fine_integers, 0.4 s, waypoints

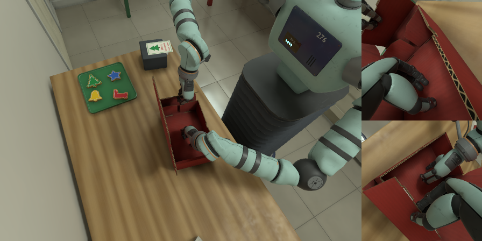R 451 -107 128, 15 -46 -88, 21 88 -42, 0, tips 13 31 104, 18 42 105, 3 44 104. L 476 25 16, 9 -4 -100, -6 100 -5, 24, tips 13 -21 105, 18 -58 106, 4 -57 105. Base. Camera 680 285 759, -25 -41 -87, -89 44 5
45132,-10705,12761,2522,28561,-6731,0,1296,3150,10364,1796,4164,10535,321,4375,10420,47561,2537,1640,-992,30513,-727,2373,1274,-2129,10458,1811,-5781,10557,382,-5743,10547,0,0,0

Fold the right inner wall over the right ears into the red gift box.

46001,-6571,12543,2084,28145,-9018,0,1449,4482,9853,1681,3165,10067,421,4072,10318,47541,2549,919,-921,30383,-911,2537,1559,-2078,10520,1812,-5853,10558,384,-5728,10543,24,-9,-7
